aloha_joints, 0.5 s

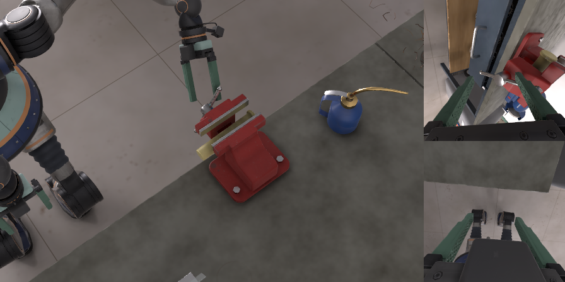R joints 115 9 -90 82 -66 97 -106, 411 10 999, 0 0 -100, 0 -100 0, 80. L joints 111 126 -111 104 120 -55 -110, 329 518 850, 72 -34 -61, 70 37 61, 79. Torso joints 236. Camera 1016 77 2232, -37 25 -90, 60 80 -3
[1.934, 2.204, -1.940, 1.824, 2.093, -0.959, -1.912, 0.99, 2.005, 0.155, -1.578, 1.428, -1.152, 1.687, -1.844, 1.00, 0.236]

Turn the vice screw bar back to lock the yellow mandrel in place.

[1.873, 2.254, -2.095, 2.145, 1.895, -0.665, -1.720, 1.00, 2.004, 0.156, -1.578, 1.431, -1.153, 1.685, -1.843, 1.00, 0.236]
